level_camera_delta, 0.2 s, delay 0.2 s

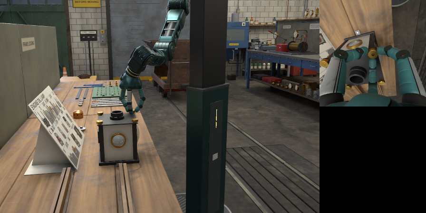R -123 331 1333, 1 100 0, 82 -1 -57, 24, tips 0 -21 151, 18 10 151, -17 10 152. Base. Camera 517, 0 23 97, 100 1 0

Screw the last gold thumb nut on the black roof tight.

R500500501499391500499t500500500i499499499m500499500 B500500500
